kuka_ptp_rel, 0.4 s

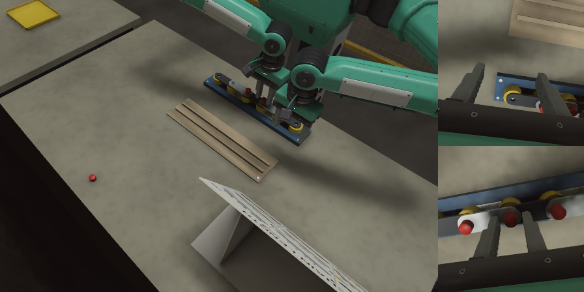R joints 100 3 -106 115 -88 72 -69, 368 85 72, 1 -1 -100, 0 -100 1, 31. L joints 93 56 -96 126 -90 86 -110, 458 233 112, -1 -1 -100, 0 -100 1, 70. Torso joints 623. Base. Camera 987 446 742, -45 -40 -80, -68 73 2

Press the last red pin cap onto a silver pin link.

R: PTP_REL {A1 2.57, A2 5.49, A3 2.49, A4 0.62, A5 3.81, A6 2.44, A7 -5.44}
R: GRIP(69.9)
L: PTP_REL {A1 -0.01, A2 0.00, A3 0.00, A4 -0.05, A5 0.01, A6 0.00, A7 -0.05}
